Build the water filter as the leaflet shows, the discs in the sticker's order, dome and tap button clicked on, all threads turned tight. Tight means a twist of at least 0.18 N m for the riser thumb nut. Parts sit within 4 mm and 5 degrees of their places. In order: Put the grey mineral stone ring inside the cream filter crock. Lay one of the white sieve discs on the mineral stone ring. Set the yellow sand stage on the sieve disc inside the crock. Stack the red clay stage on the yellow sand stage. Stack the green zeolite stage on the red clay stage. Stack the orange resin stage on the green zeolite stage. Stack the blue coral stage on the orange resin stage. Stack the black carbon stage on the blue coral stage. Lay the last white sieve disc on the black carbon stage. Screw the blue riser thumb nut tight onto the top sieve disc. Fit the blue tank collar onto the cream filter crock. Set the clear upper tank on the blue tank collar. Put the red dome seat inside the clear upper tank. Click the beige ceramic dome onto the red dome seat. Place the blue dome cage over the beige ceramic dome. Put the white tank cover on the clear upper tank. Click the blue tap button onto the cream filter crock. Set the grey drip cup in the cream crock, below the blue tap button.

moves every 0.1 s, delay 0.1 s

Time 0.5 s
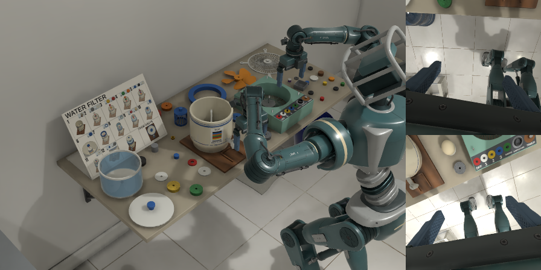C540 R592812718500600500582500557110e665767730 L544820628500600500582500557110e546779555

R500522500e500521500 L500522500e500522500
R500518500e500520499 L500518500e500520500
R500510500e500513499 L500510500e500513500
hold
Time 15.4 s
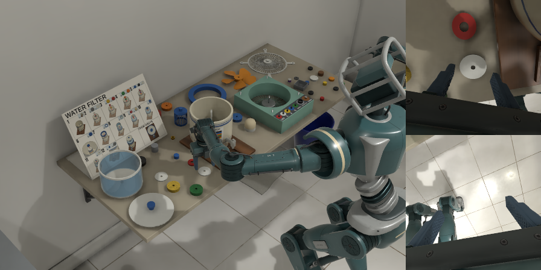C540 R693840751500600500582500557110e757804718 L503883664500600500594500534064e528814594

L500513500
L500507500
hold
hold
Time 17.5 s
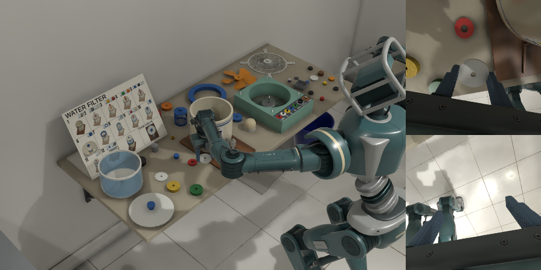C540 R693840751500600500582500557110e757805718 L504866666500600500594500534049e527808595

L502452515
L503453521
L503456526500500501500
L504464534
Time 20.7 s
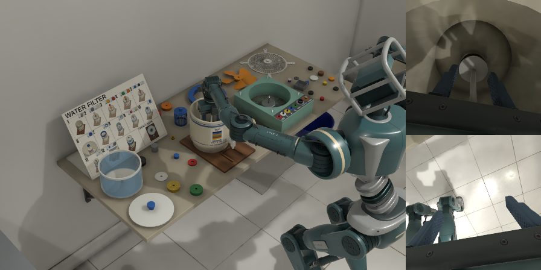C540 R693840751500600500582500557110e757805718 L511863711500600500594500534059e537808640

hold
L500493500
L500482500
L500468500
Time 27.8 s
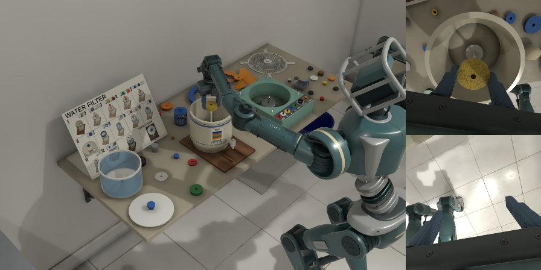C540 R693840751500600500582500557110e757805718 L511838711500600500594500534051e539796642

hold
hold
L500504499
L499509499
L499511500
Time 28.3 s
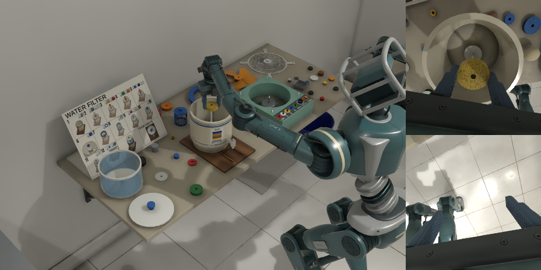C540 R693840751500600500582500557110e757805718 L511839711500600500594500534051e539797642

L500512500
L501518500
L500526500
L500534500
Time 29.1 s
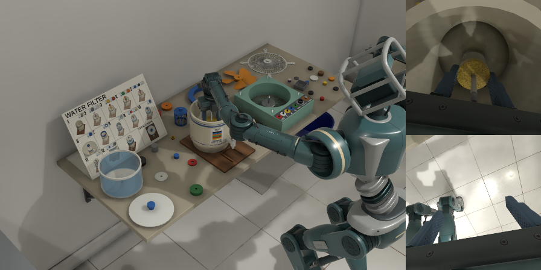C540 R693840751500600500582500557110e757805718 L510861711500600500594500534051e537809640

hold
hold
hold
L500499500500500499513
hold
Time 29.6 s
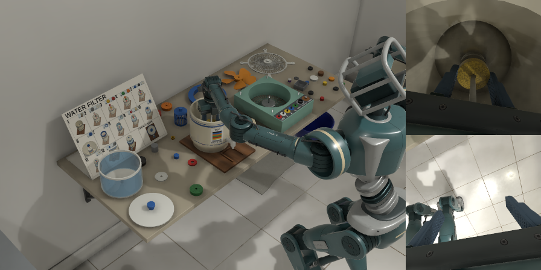C540 R693840751500600500582500557110e757805718 L511863711500600500594500534051e537809640

L500500500500500500500
hold
R500502505501501500500 L500494499
R499506514503504501500 L500481499
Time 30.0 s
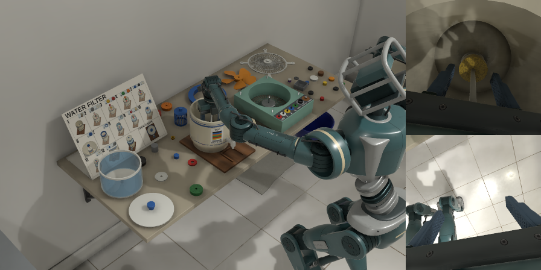C540 R693840751500600500582500557110e757805718 L511863711500600500594500534064e537809640

R498511525504507502500 L500466500e501481501
R498516534506510503500 L500455501e504475503
R498518539507511504500 L500451499
R498517539507511504500e494498505 L501453494
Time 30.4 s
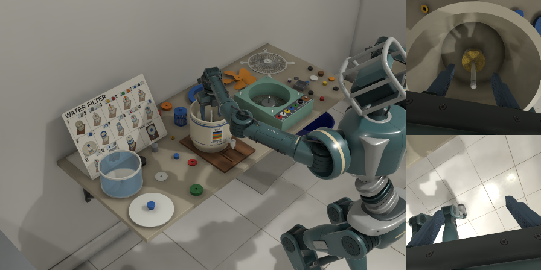C540 R692845763497600507589499546110e756805720 L511847711500600500594500534064e538800641

R498514533507510503500e495496505 L503459483
R498510524505507502500 L506467467
R499506514503504502500 L510477454
R499502506 L512488448
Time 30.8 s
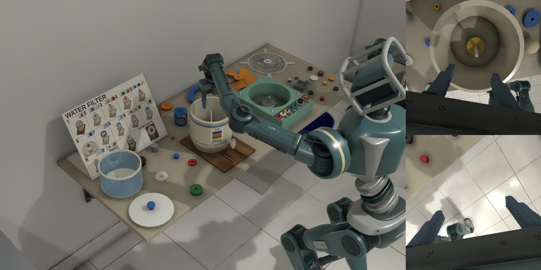C540 R691851775495599515594499535110e754804722 L512831703500600500594500534064e535794633

L512498446
L513505445
L513511446
L513514446
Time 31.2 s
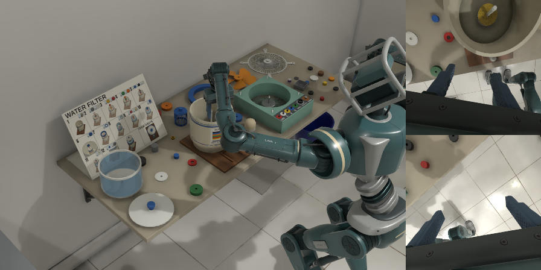C540 R691851777494599516594500534110e754804722 L517829680499600501594500534064e528797609

L514516447
L514517447
L514516448
L514514450
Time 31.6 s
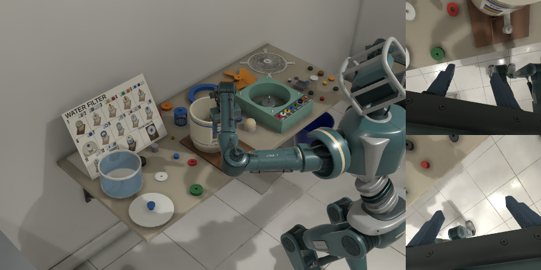C540 R691851777494598516594500534110e754804722 L523836654499600501594500534064e530804579

L512511458
L509508469
L505505482
L502502493
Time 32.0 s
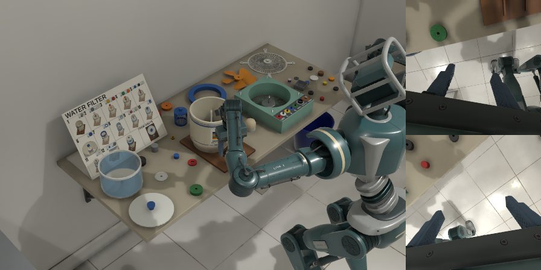C540 R691851776494598516594500534110e754804722 L528840638500600501594500534064e536805565

hold
L500500500
hold
B501500502
B504500509
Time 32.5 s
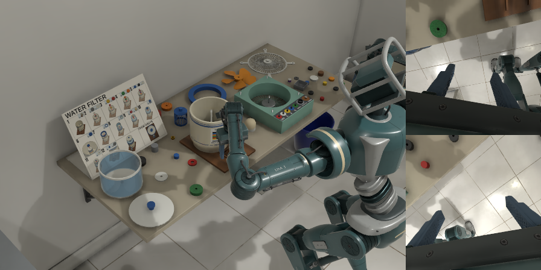C540 R691851777494598516594500534110e753804722 L528840637500600500594500534064e537805565

B508499518
B512499528
B516499537
B519499545
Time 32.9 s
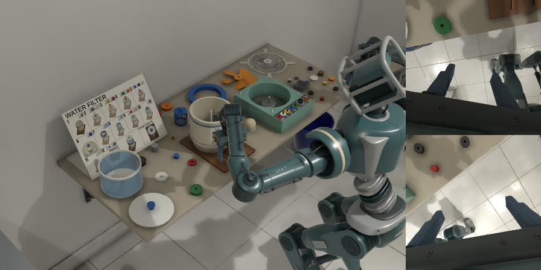C540 R682851781493598516592500539110e747804729 L526840633500600500592500538064e538805561

B523498553
B526498560
B529499566
B531499571
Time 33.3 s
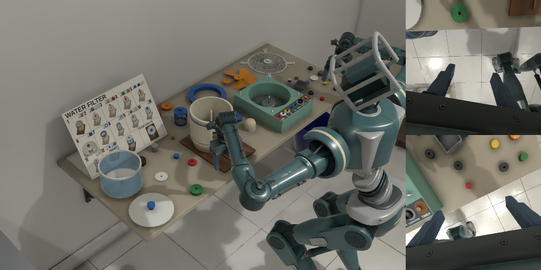C540 R647851792490599514584500555110e716804756 L521840618500600500584500555064e546805548

B532499575
B533499577
B534499579
B535498580
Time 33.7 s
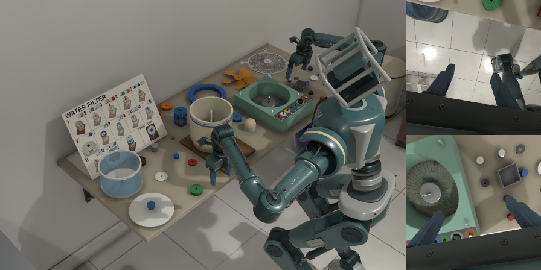C540 R607851796488599512571500570110e686804773 L517840601500600500571500570064e555805539

B535498580
B534499578
B532499576
B530499571
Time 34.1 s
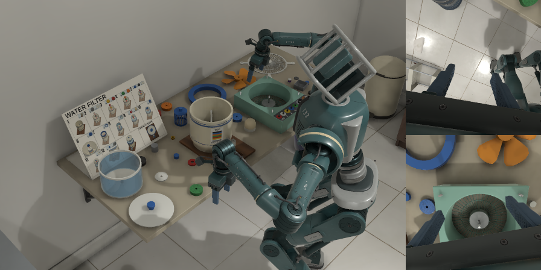C540 R558851791485599509552500586110e641804788 L518840580500600500552500585064e570805529

B528499566
B526499560
B523499554
B520499546
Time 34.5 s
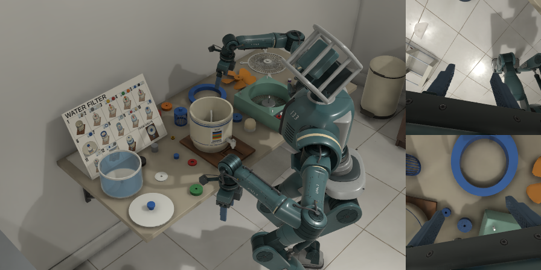C540 R519851777484599506533500594110e601804791 L523840563500600500534500594064e584805523

B516498537
B512498528
B508499519
B504500510
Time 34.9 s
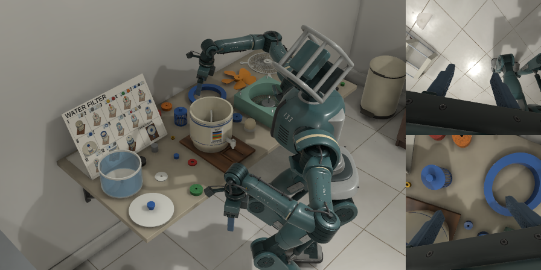C540 R496851765483599504521500598110e575804789 L528840553500600500522500598064e594805521

hold
hold
hold
hold
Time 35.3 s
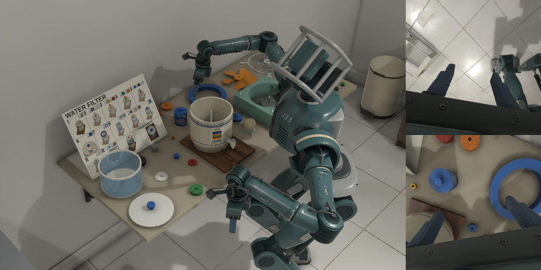C540 R495851764483599504520500598110e574804788 L528840552500600500521500598064e594805521

R498501500500500500460
R489504503500500500460
R478508506500500500460
R465513508
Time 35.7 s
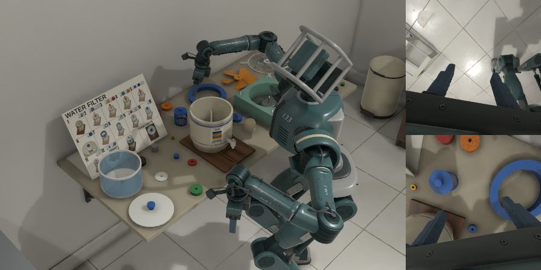C540 R493852764483598503520500598096e573804788 L528840552500600500521500598064e594805521

R455517508
R451522506
R451525504
R453528502
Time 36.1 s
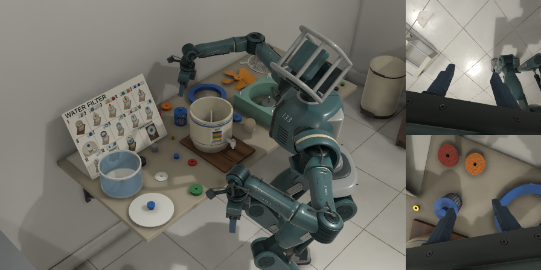C540 R475859768484599503520500598065e557803782 L528840552500600500521500598064e594805521

R454530499
R456528493
R460524487
R469517486
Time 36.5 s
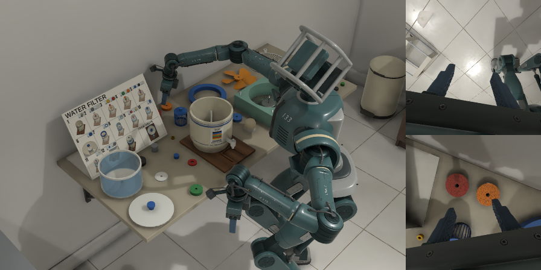C540 R455872767484599503520500598065e539808769 L528840552500600500521500598064e594805521

R479510488
R489504493
hold
hold
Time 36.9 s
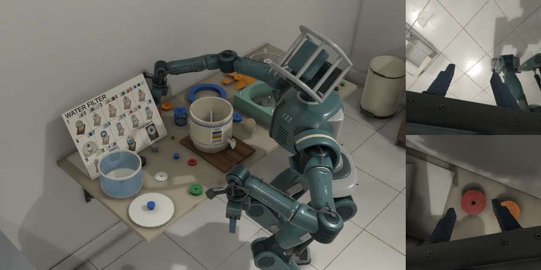C540 R445877762483599504520500598065e529811758 L528840552500600500521500598064e594805521

hold
hold
R500508500
R500517500500501500500
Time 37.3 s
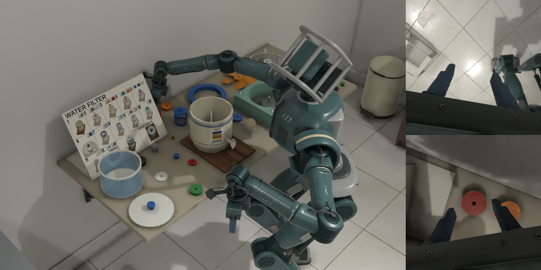C540 R445877762483598504520500598065e529811758 L528840552500600500521500598064e594805521

R500520500
R500518500
R500515500
R500512500
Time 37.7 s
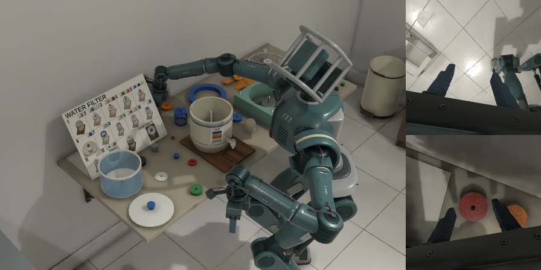C540 R445884762483598504521500598065e528815757 L528840552500600500521500598064e594805521

R500507500
R500502500
hold
R500499500500500500495
hold
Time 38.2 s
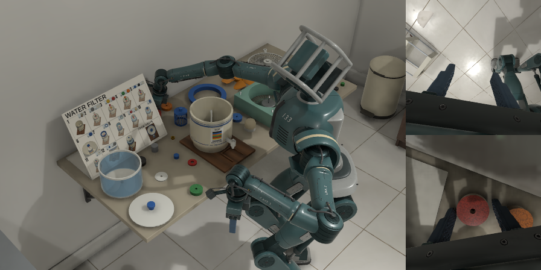C540 R445887762483598504521500598065e528817756 L528840552500600500521500598064e594805521

R500500500500500500495
R500500500500500500495
hold
R500500500500500500495
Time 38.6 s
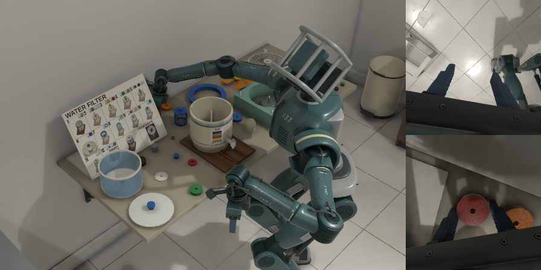C540 R445887762483598504521500598055e528817756 L528840552500600500521500598064e594805521

hold
R500500500500500500495
hold
R500500500500500500495
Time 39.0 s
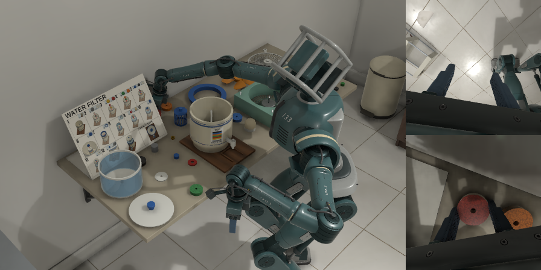C540 R445887762483598504521500598049e528817756 L528840552500600500521500598064e594805521

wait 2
R500491501
R502480503
R510471507e511480519
R519467511
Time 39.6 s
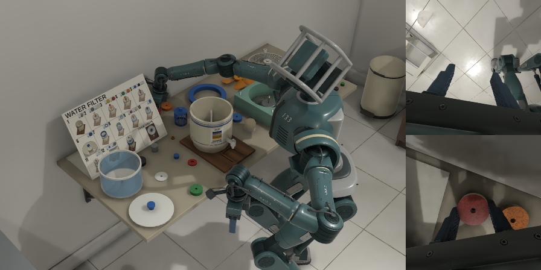C540 R446883763483598504521500598049e529815757 L528840552500600500521500598064e594805521

R527463510
R533460505
R537459498
R539460492
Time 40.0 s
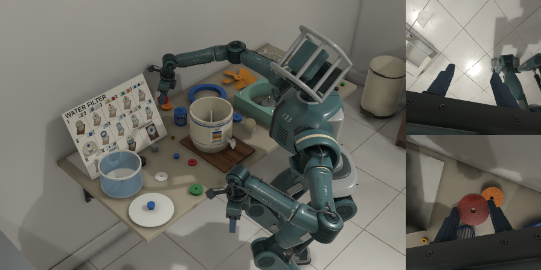C540 R457867766483598504521500598049e541805771 L528840552500600500521500598064e594806521

R539463486
R539465481
R538467475
R538470472
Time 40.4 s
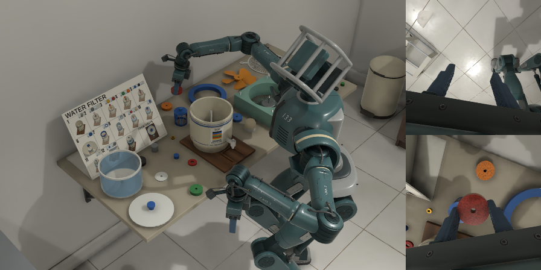C540 R474851761482598504521500598049e555800781 L528840552500600500521500598064e594806521

R537473468
R537476465
R535479461e505492501
R534483458
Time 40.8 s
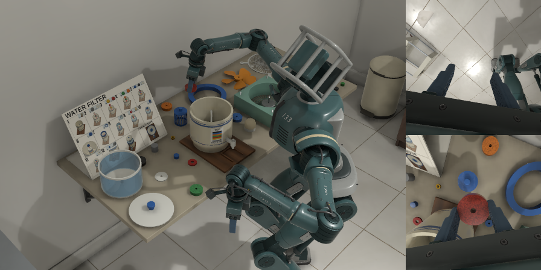C540 R490839747482598504521500598049e562799784 L528840552500600500521500598064e594806521

R532488455
R529494453
R525499452
R521504454
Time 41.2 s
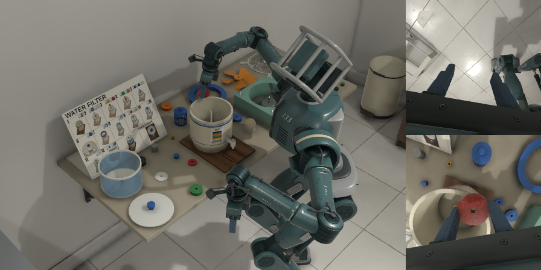C540 R505834726482598504521500598049e558794781 L528840552500600500521500598064e594806521

R515507463e481489487
R508507474
R504504487
hold
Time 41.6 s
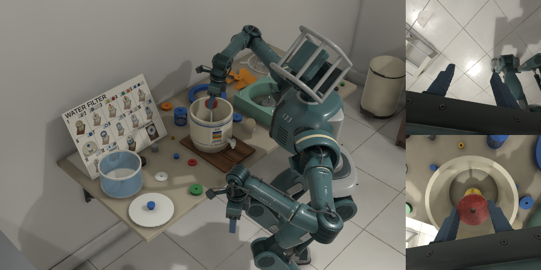C540 R510836712483598504521500598049e551791777 L528840552500600500521500598064e594806521

hold
hold
R499506501
R498512501
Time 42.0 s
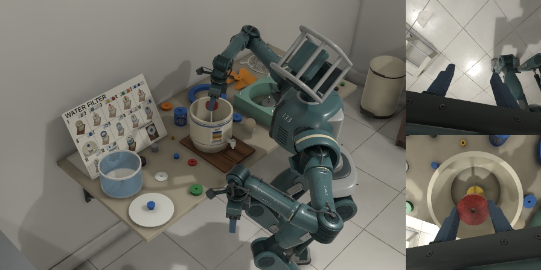C540 R511837711483598504521500598049e552791777 L528840552500600500521500598064e594806521

R499513501
R500512500
R500517500
R500525500
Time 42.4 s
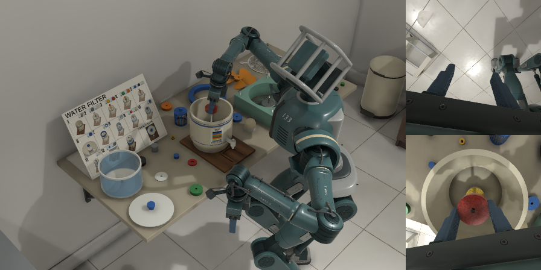C540 R510842712483598504521500598049e551793778 L528840552500600500521500598064e594806521

R500534500
R500540500
R501534500
R501524501
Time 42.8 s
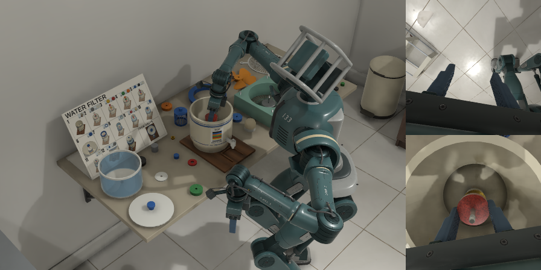C540 R510858712483598504521500598049e550800778 L528840552500600500521500598064e594806521

R500512500e500501501
hold
hold
hold
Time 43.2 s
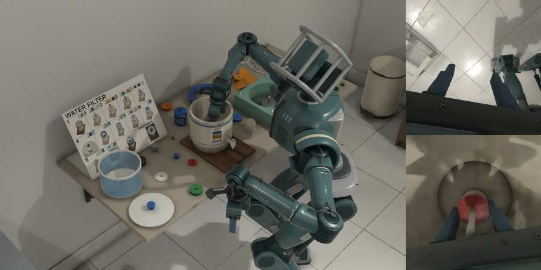C540 R510862712483598504521500598049e550800778 L528840552500600500521500598064e594805521

R500500500500500500515
hold
hold
hold
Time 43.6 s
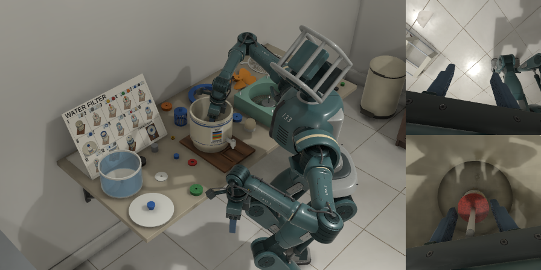C540 R510862712483598504521500598064e550800778 L528840552500600500521500598064e594805521

R500498500
R500488500
R500476501
R500464501
